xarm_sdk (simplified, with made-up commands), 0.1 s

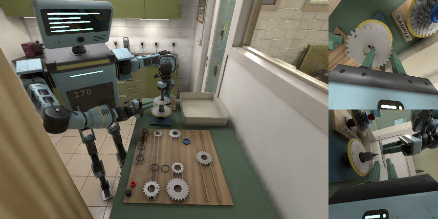R 288 302 165, -2 100 0, 0 0 100, 19. L 280 422 174, -1 0 -100, -12 99 0, 42. Base. Camera 1045 -98 688, -69 46 -55, 55 84 1
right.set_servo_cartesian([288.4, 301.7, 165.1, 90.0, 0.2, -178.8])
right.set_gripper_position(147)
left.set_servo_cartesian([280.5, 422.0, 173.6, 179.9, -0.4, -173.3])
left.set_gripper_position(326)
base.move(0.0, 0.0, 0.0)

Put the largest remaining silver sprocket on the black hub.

right.set_servo_cartesian([288.6, 318.9, 164.1, 90.1, 0.2, -178.9])
left.set_servo_cartesian([280.5, 421.8, 174.0, 180.0, -0.3, -173.3])
left.set_gripper_position(259)
base.move(-0.1, 0.0, 0.0)
